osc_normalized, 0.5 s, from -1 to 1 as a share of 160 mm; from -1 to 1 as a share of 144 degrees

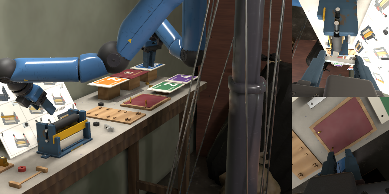R 277 -455 194, 10 -10 -99, -71 -71 1, 21. L 556 167 170, -25 -66 -71, 89 -45 11, 57. Camera 38 1598 624, 12 -96 -27, -99 -12 0

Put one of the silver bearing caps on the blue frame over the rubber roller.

[0.000, 0.000, 0.000, 0.000, 0.000, 0.000, 0.56, 0.035, 0.057, -0.087, 0.010, 0.035, 0.030, -0.01]
